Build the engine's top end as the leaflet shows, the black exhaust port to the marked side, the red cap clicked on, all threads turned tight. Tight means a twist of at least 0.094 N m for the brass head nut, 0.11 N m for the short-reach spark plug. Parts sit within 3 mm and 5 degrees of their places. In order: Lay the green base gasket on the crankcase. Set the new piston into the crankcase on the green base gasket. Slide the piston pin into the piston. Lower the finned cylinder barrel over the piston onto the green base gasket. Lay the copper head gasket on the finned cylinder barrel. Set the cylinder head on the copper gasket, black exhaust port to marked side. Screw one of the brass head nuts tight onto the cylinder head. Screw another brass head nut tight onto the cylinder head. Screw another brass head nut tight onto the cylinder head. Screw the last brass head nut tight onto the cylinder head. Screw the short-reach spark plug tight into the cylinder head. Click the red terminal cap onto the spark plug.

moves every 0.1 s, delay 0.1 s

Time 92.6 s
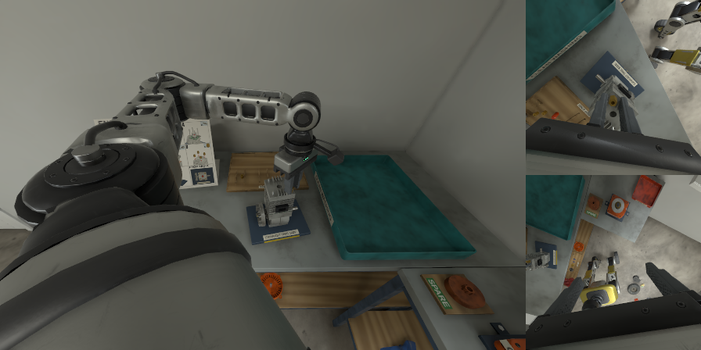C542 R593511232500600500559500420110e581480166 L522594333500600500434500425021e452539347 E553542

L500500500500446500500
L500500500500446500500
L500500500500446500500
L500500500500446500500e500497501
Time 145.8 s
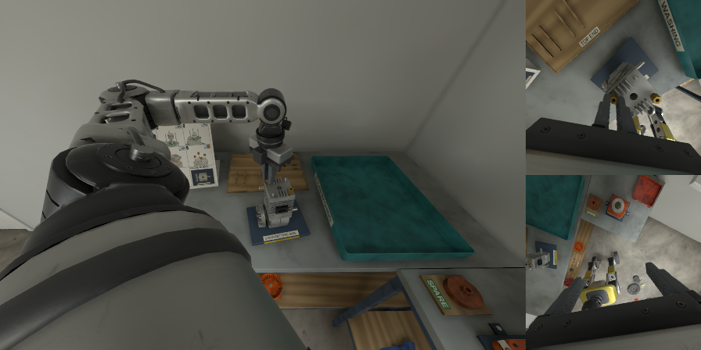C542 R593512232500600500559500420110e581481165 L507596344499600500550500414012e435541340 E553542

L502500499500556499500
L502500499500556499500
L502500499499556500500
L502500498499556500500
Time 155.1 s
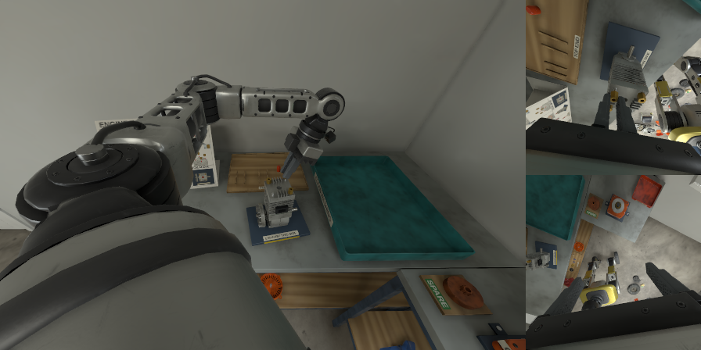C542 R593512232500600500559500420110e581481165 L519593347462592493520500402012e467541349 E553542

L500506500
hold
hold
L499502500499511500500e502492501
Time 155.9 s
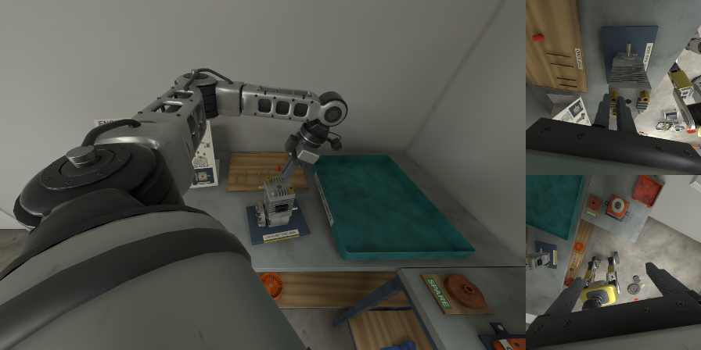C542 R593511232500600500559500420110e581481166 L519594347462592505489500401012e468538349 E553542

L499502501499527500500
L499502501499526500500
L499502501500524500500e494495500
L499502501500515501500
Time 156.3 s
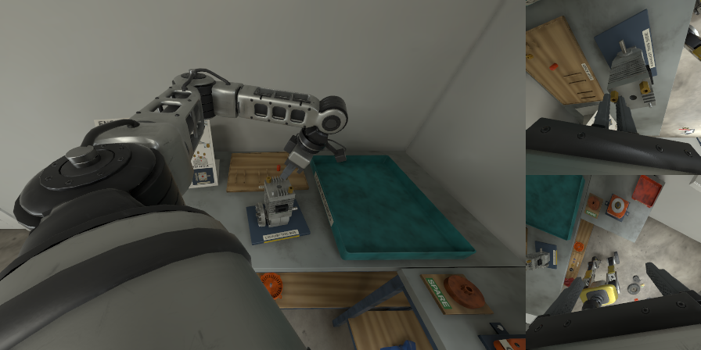C542 R593511232500600500559500420110e581481166 L519594347466592519452501412012e467538349 E553542

L499502501500506501500
hold
hold
L499502500500500500510
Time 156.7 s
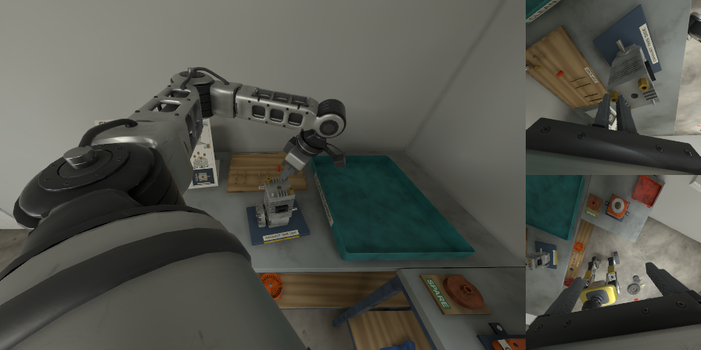C542 R593512232500600500559500420110e581481165 L519594348468592522444500417012e466537349 E553542

L499502500500500500509
hold
hold
L500500500499500500500
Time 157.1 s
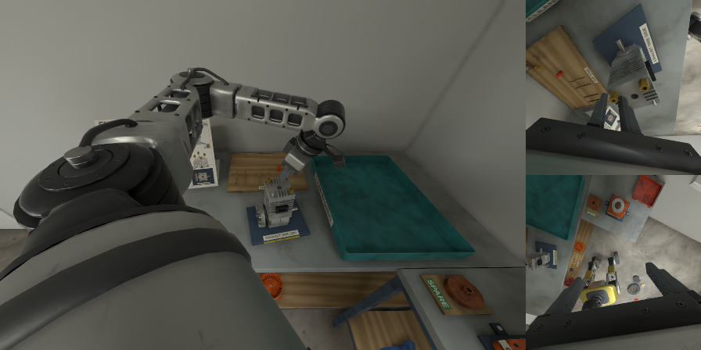C542 R593511232500600500559500420110e581481165 L519595347468592522444500417021e466537349 E553542

L500499501497499496500
L500499501494498491500
L501500499493496489500
L502501498493492489500
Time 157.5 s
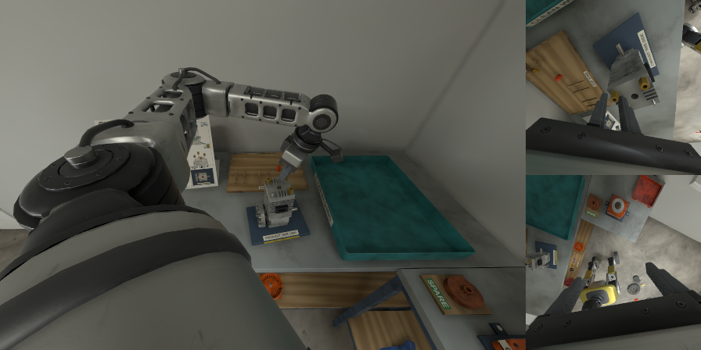C542 R593511232500600500559500420110e581481165 L519595347477596514446500416021e460537349 E553542

L502501499494485488500
L502501500495478488500
L501501499496468487500
L501501499498459488500
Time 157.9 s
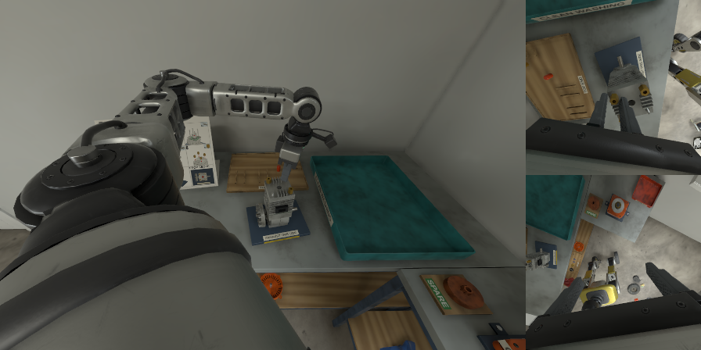C542 R593511232500600500559500420110e581481165 L519595347491600503470500404021e453538347 E553542

L500500500500454493500
L500500500500452497500
L500500500500451499500
L500500500500451500500e502497501
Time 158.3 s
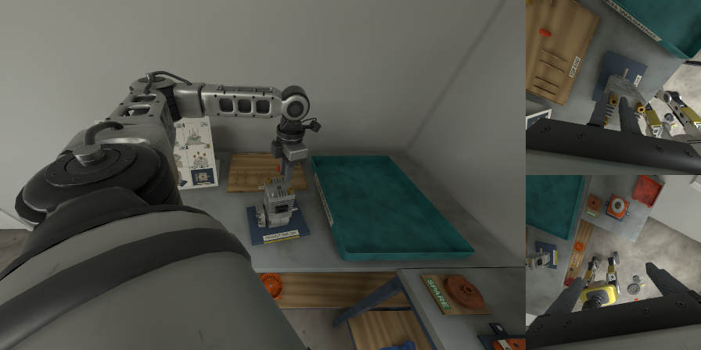C542 R593511232500600500559500420110e581481165 L519595347500600500540500408021e447538346 E553542

L500500500500451501500
L501500500500451500500
L500501500500451500500
L500500500500451500500
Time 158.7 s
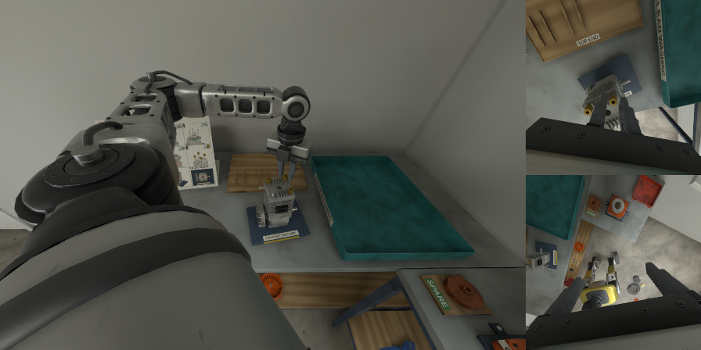C542 R593512232500600500559500420110e581481165 L520596347500600500595500468021e448538346 E553542

L500500500500451500500
L500500500500452500500
L500500500500452500500
L500500500500452500500e499496501
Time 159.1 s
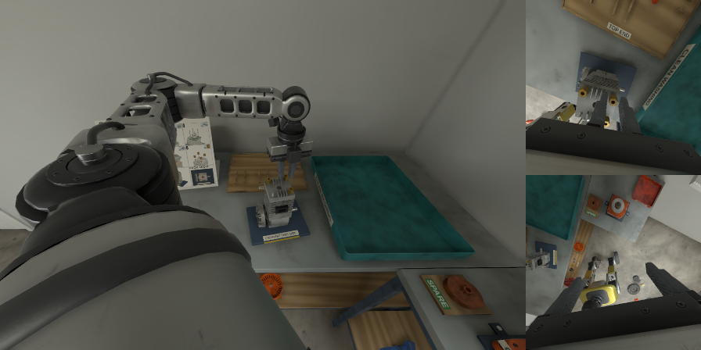C542 R593512232500600500559500420110e581481165 L520596347500600500595500532021e448539346 E553542

L500500500500455500500
L500500500500461500479
L499500500500477500500
L500500501500492500500
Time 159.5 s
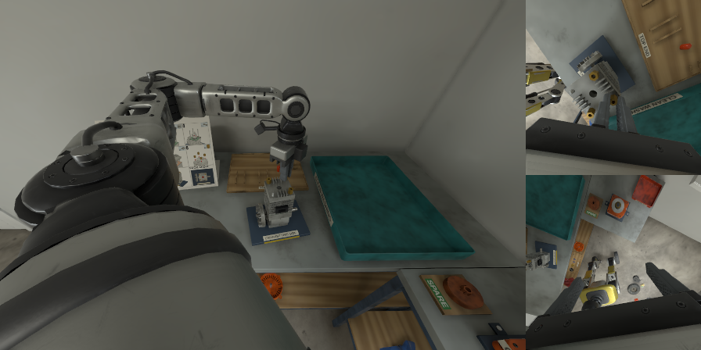C542 R593512232500600500559500420110e581481165 L520596347500600500559500581012e448538346 E553542

hold
L500500501500504500500
L500500501500524499500
L500500501500544499500
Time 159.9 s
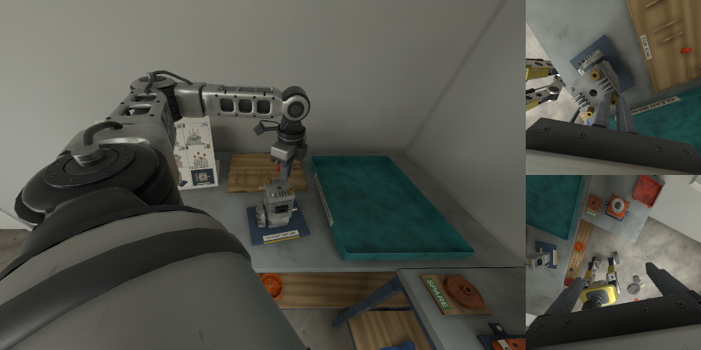C542 R593512232500600500559500420110e581481165 L520596347500600499568500573012e447538346 E553542

L500500501501553500500
L500500501501556500500
L500500501500556500500
L500500501500555500500
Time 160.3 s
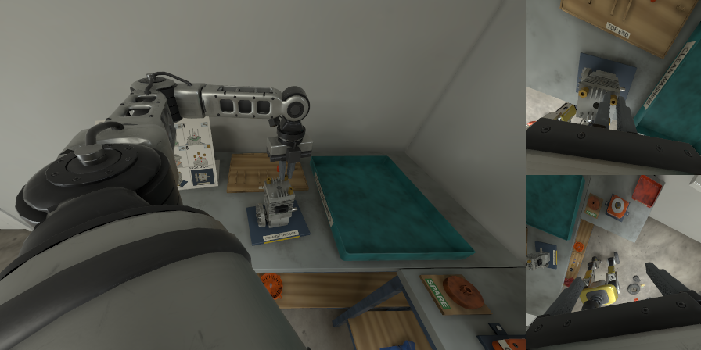C542 R593512232500600500559500420110e581481165 L520596347500600500599500510012e447539346 E553542

L500500501500555500500e499496501
L500500501500555500500
L500500501500555500500
L500500501500555500500
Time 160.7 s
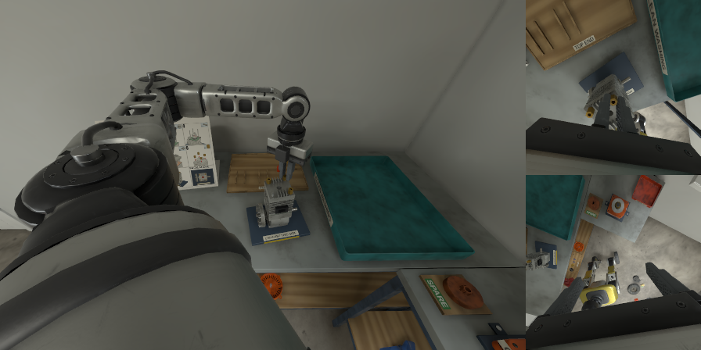C542 R593512232500600500559500420110e581481165 L520596347500600500574500433012e448538346 E553542

L500500501500555500500
L500500501500555500500
L500500501500555500500
L500500501500555500500
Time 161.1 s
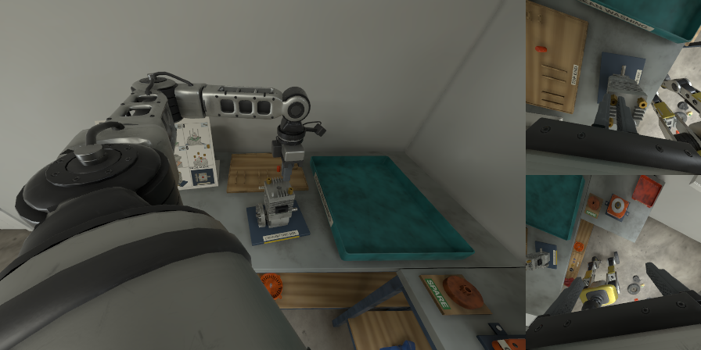C542 R593512232500600500559500420110e581481165 L520596347500600500500500400012e448539346 E553542

L499500501500555500500e499497500
L499500501500555500500
L500500501500555500500
L500500501500555500500
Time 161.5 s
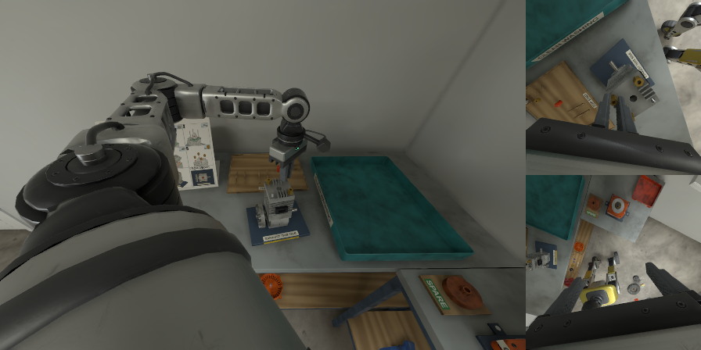C542 R593512232500600500559500420110e581481165 L520597347500600500426500433012e447539346 E553542

L500500501500555500500
L500500501500555500500
L500500501500555500500
Re500501500 L500500501500556500500e499497500
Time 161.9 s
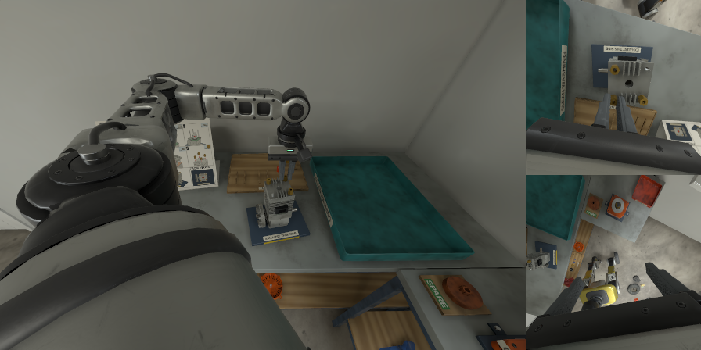C542 R593512232500600500559500420110e581481165 L520597347500600500401500511012e448539346 E553542

L500500501500556500500
L500500501500555500500
L500500501500555500500
L500500501500551500500
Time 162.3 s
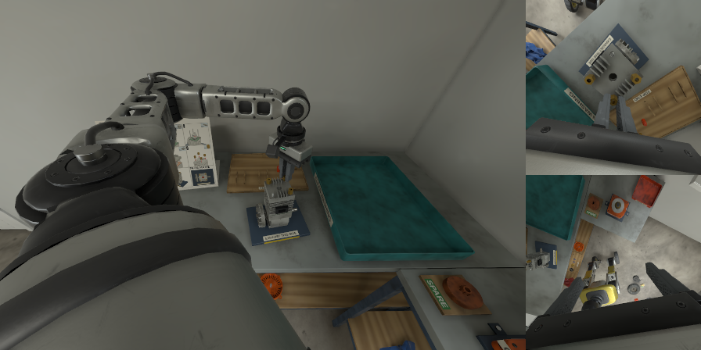C542 R593512232500600500559500420110e581481165 L520596347500600500442500581012e448539346 E553542

L500500501500532500500
hold
hold
hold
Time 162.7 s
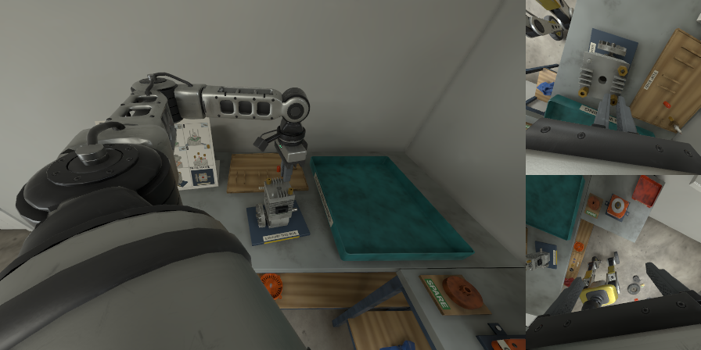C542 R593512232500600500559500420110e581481165 L520596347500600500477500597012e448539346 E553542

L500500501500500500510
L500500501500500500509
hold
hold
L500500500500487500500
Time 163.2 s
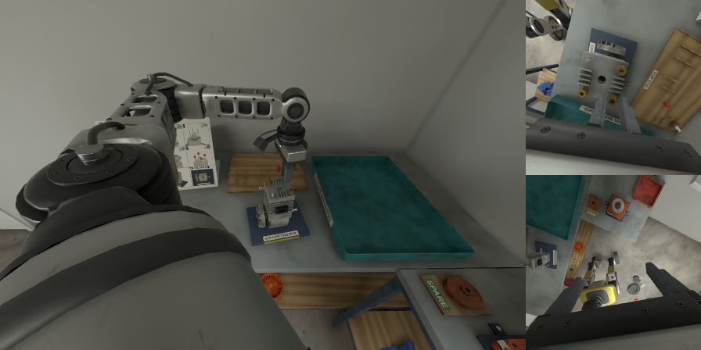C542 R593512232500600500559500420110e581481165 L520596347500600500478500597021e447539346 E553542

L500499500500465500500
L500499500500451500500e499497501
L500500499500447500500
L500500499500446500500
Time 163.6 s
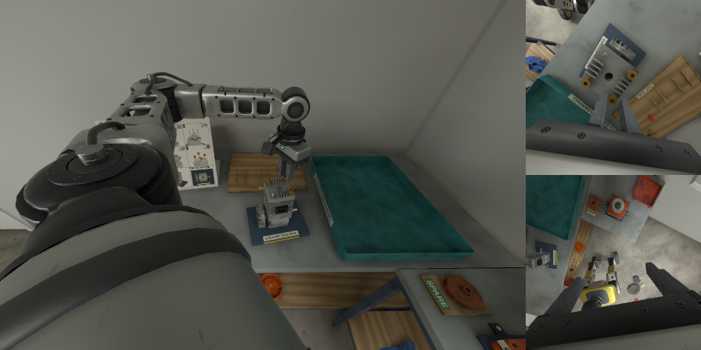C542 R594512232500600500559500420110e581481165 L520596347500600500438500578021e448538346 E553542

L500500500500446500500
L500500500500446500500
L500500500500446500500
L500500500500446500500e500497501
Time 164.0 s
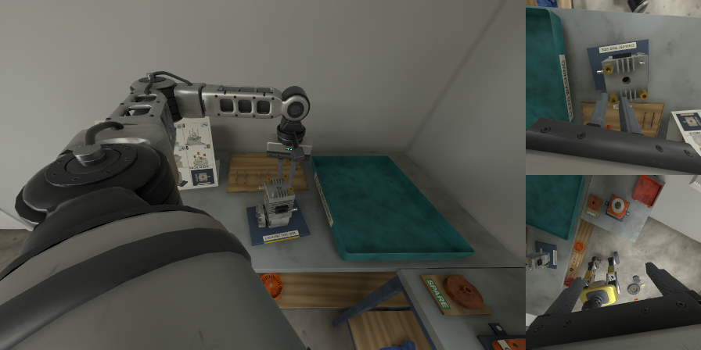C542 R593512232500600500559500420110e581481165 L520596347500600500400500508021e447539346 E553542

L500500500500446500500
L500500500500446500500
L500501500500446500500
L500500500500446500500
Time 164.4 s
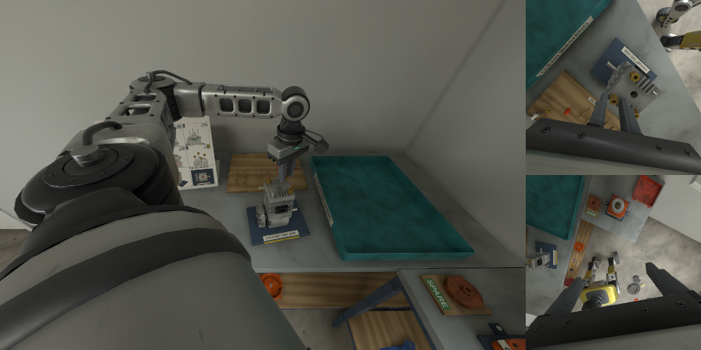C542 R593512232500600500559500420110e581481165 L520596347500600500427500432021e447538346 E553542

L500500500500446500500
L500500500500446500500
L500500500500446500500e500497501
L500500500500446500500
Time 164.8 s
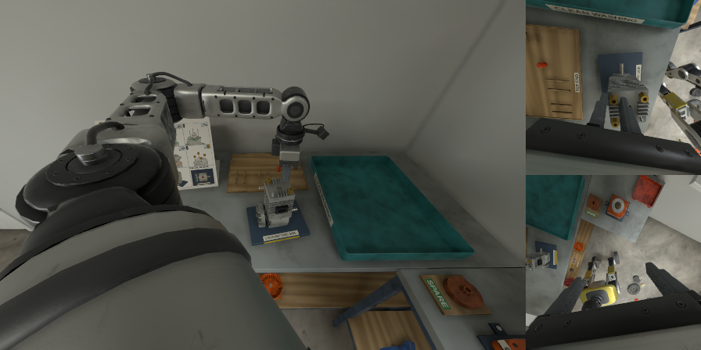C542 R593512232500600500559500420110e581481165 L520596347500600500510500401021e447538346 E553542

L500500500500446500500
L500500500500446500500
L500500500500446500500
L500500500500446500500
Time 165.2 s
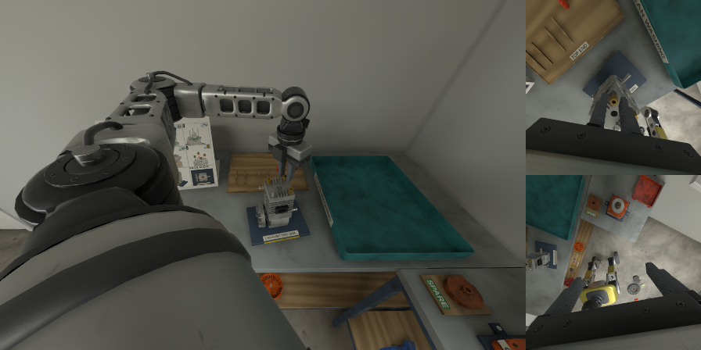C542 R593512232500600500559500420110e581481165 L520596347500600500573500432021e447538346 E553542

L500500500500446500500
L500500500500446500500
Re500500501 L500500500500446500500e500497500
L500500500500450500500
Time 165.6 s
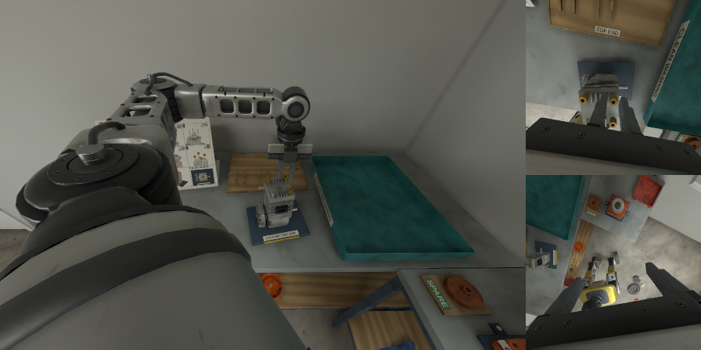C542 R593512232500600500559500420110e581481165 L520596347500600500600500508021e448539346 E553542

L500500500500456500500
L500500500500468500479
L500500500500485499500
hold
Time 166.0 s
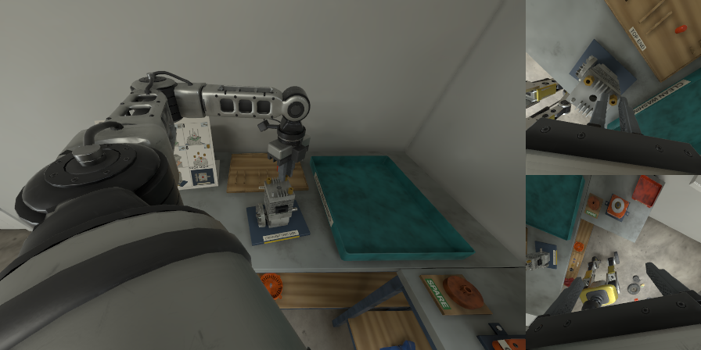C542 R593512232500600500559500420110e581481165 L519596347499600500575500566012e448538346 E553542

L500500500500500500500
L500500500500513500500
L500500500500537500500
L500500500500552500500
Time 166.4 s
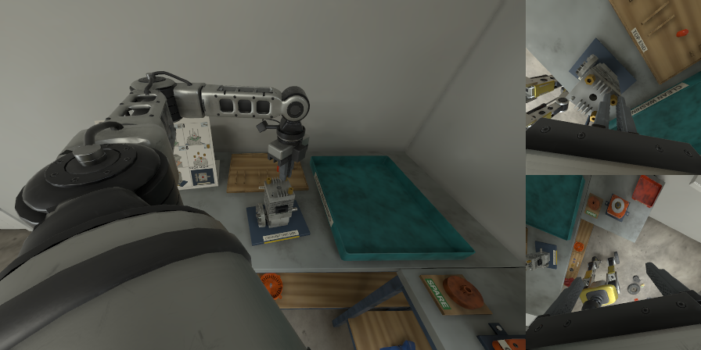C542 R593512232500600500559500420110e581481165 L519596347500600500578500563012e447539346 E553542

L500500500500556500500
L500500500500557500500e501497501
L500500500500558500500
L500500500500558500500
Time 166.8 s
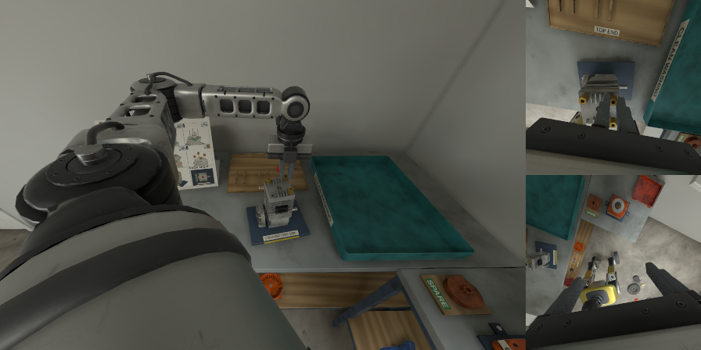C542 R593512232500600500559500420110e581481165 L520596347500600500599500486012e447538346 E553542

L500500500500557500500
L499500500500557500500
L499500500500557500500
L499500500500557500500
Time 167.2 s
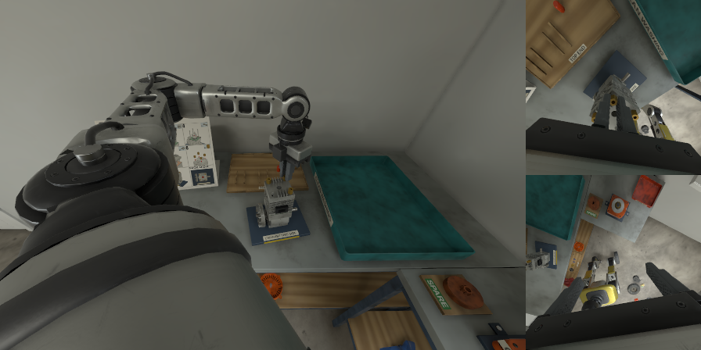C542 R593512232500600500559500420110e581481165 L520596347500600500552500415012e447539346 E553542

L499500500500558500500e500496501
L499500501500558500500
L499500501500557500500
L499500501500557500500
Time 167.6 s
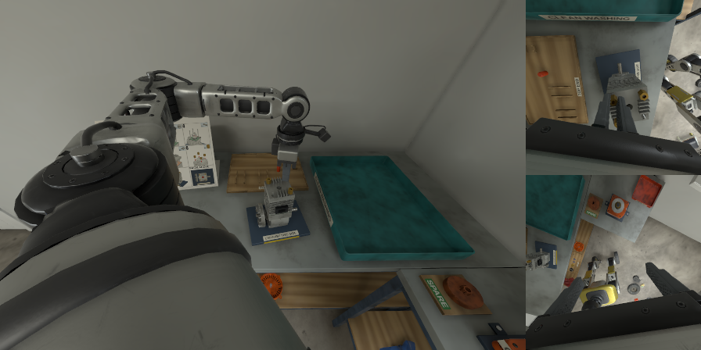C542 R593512232500600500559500420110e581481165 L520596347500600500458500409012e447538346 E553542

L499500501501557500500
L499500501501557500500
L499500502500557500500
L499500502500557500500
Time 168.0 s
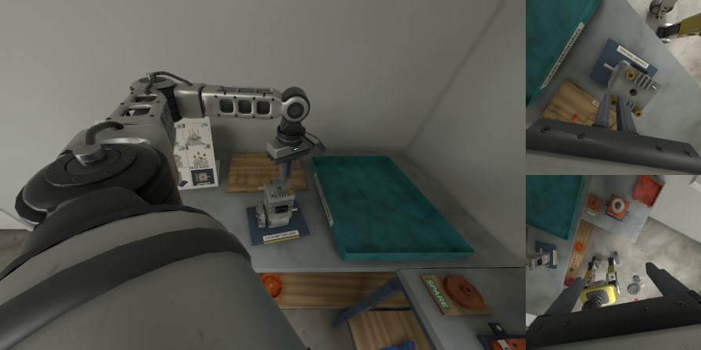C542 R593512232500600500559500420110e581481165 L520596347500600500403500474012e447539346 E553542

L500500502501557500500e500497501
L500500502501557500500
L500500502501557500500
L500500502500557500500
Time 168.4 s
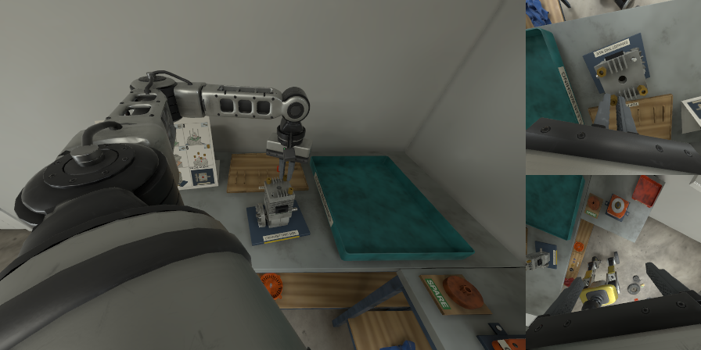C542 R593512232500600500559500420110e581481165 L520596347500600500418500557012e448538346 E553542

L500500502500557500500
L500500501500544499500
L501500501500521499500
hold
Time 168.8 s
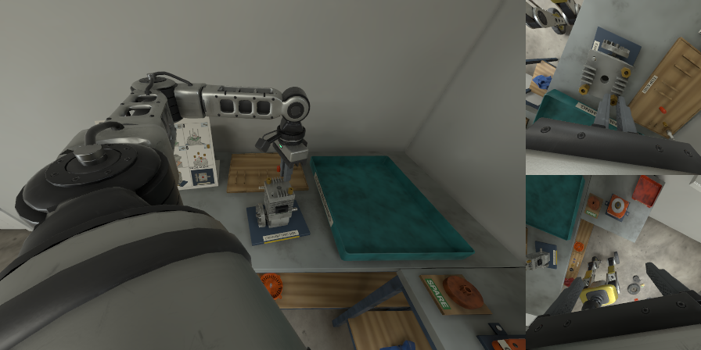C542 R593512232500600500559500420110e581481165 L519596347500600500472500596012e447539346 E553542

L501500501501501500500
hold
hold
L501500501500499500510
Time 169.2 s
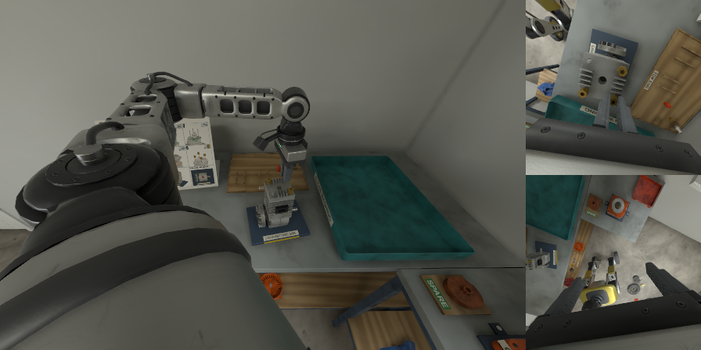C542 R593512232500600500559500420110e581481165 L519596347500600500478500597012e448539346 E553542

hold
hold
hold
L500499500500488500500
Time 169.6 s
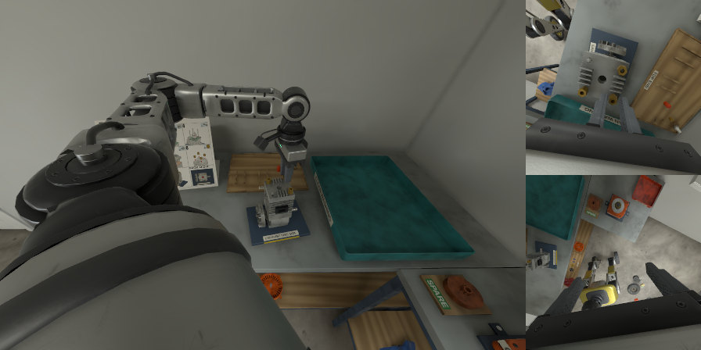C542 R593512232500600500559500420110e581481165 L520596347500600500477500597022e448539346 E553542

L500499500500466500500e499496501
L500500500500451500500
L500500500501447500500
L499500500501446500500
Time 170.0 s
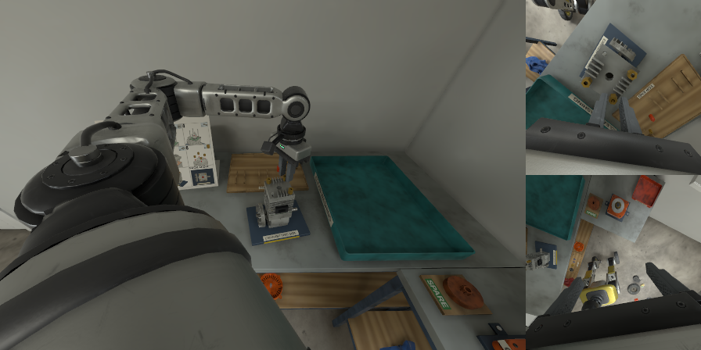C542 R593512232500600500559500420110e581481165 L520596347500600500438500578022e448538346 E553542

L499500500500446500500
L500500500500446500500
L500500500500446500500
L500500500500446500500
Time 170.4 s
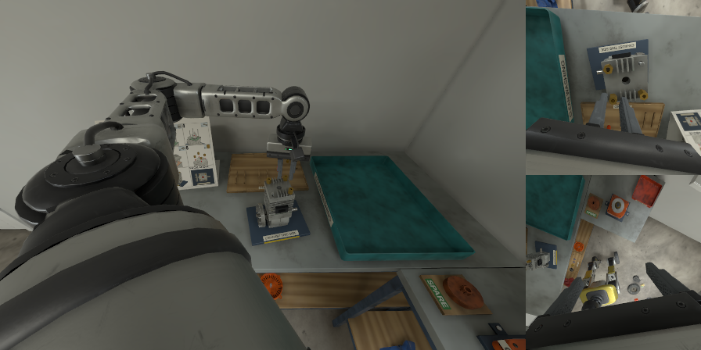C542 R593512232500600500559500420110e581481165 L520596347500600500400500508022e447539346 E553542

L500500500500446500500e500497501
L500500500500446500500
L501500500500446500500
L500500500500446500500
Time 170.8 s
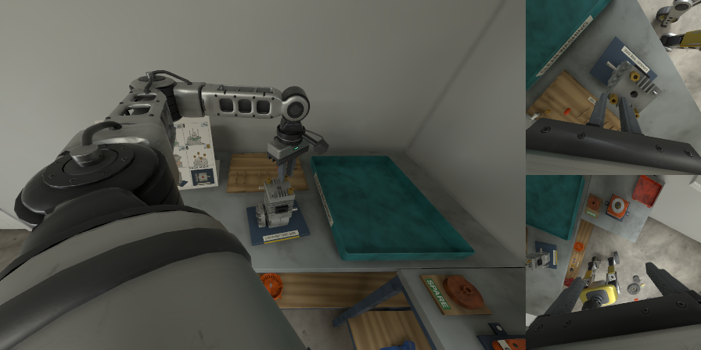C542 R593512232500600500559500420110e581481165 L520596347500600500434500425022e447538346 E553542

L500500500500446500500
L500500500500446500500
L500500500500446500500
L500500500500446500500e500497501
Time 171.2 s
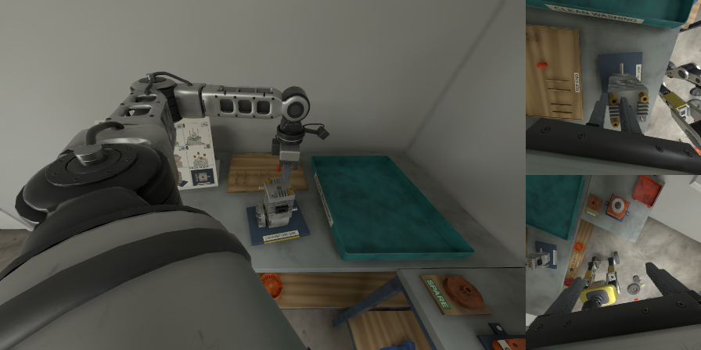C542 R593512232500600500559500420110e581481165 L520596347500600500500500400022e447539346 E553542

L500500500500446500500
L500500500500446500500
L500500500500446500500
L500500500500446500500
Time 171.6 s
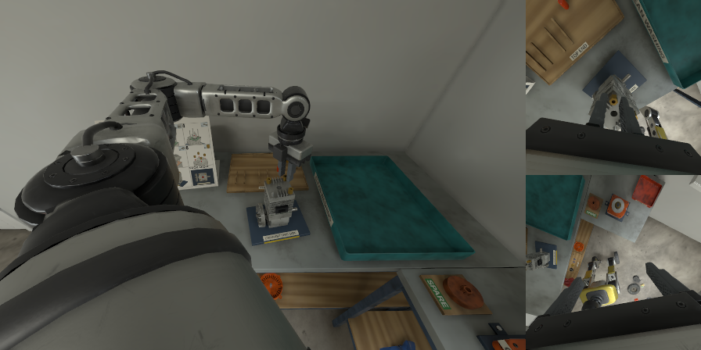C542 R593512232500600500559500420110e581481165 L520596347500600500580500440022e448538346 E553542

L500500500500446500500
L500500500500446500500
L500500500500446500500e499496501
L500500500500449500500
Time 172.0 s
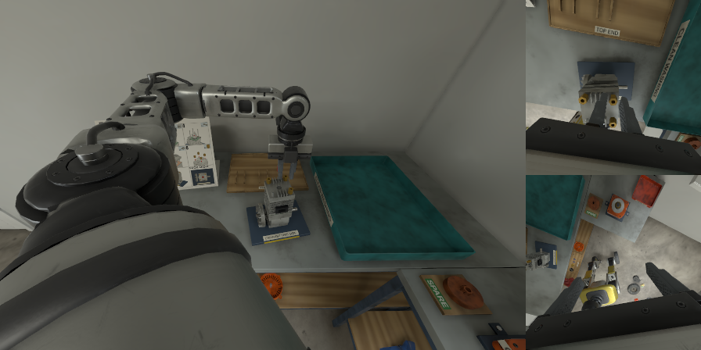C542 R593512232500600500559500420110e581481165 L520596347500600500598500518022e448538346 E553542

L500500500500455500500
L499500500500469500478
L500500500500486500500
hold
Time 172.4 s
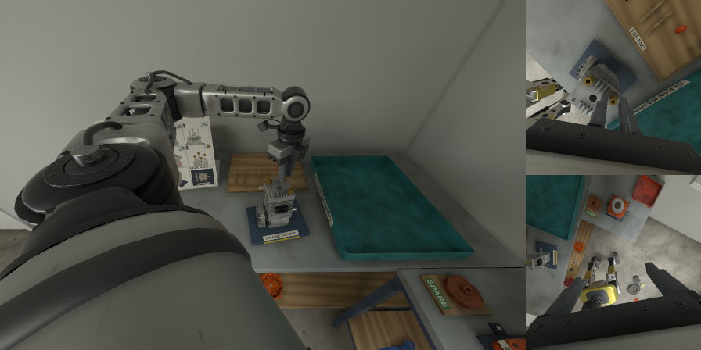C542 R593512232500600500559500420110e581481165 L519596347500600500575500566012e447538346 E553542

hold
L501500500500513500500
L501500500500536499500
L500500500500552499500
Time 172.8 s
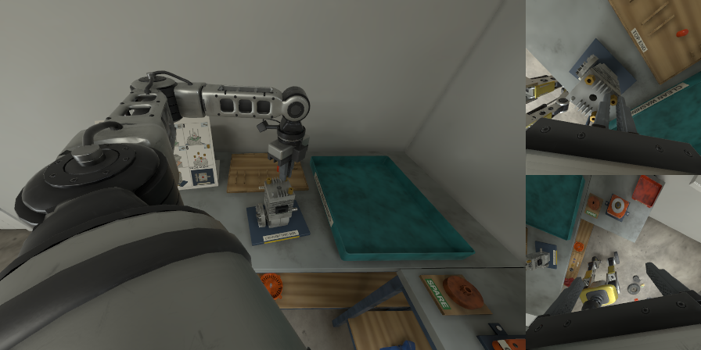C542 R593512232500600500559500420110e581481165 L520596347500600500582500557012e448538346 E553542

L500500500500557500500
L500500500500557500500
L500500500500557500500
L500500500500558500500e500497501
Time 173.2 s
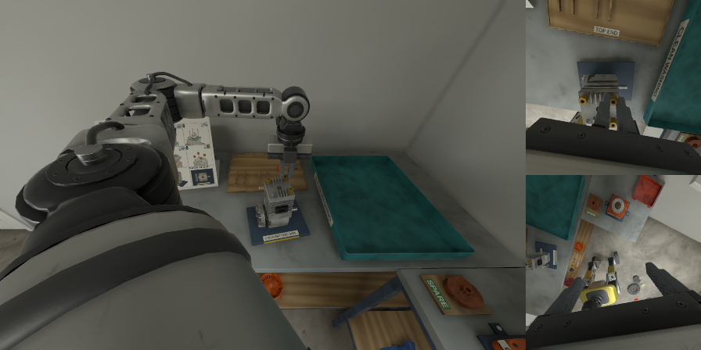C542 R593512232500600500559500420110e581481165 L520596347500600500599500485012e447539346 E553542

L499500500500558500500
L499500500500557500500
L499500500500557500500
L499500500500557500500
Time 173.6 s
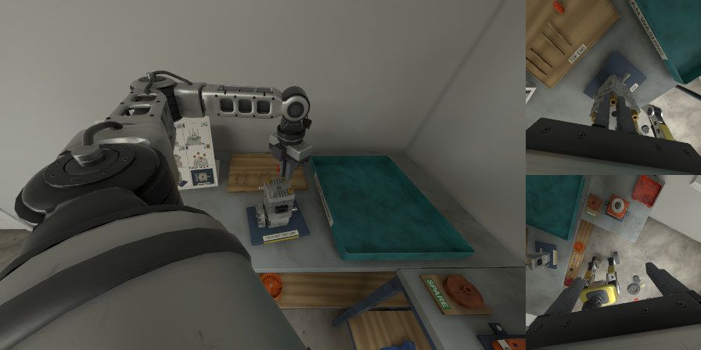C542 R593512232500600500559500420110e581481165 L520596347500600500552500415012e447538346 E553542

L499500500500557500500
L499500501500557500500e501497501
L499500501500557500500
L499500501500557500500
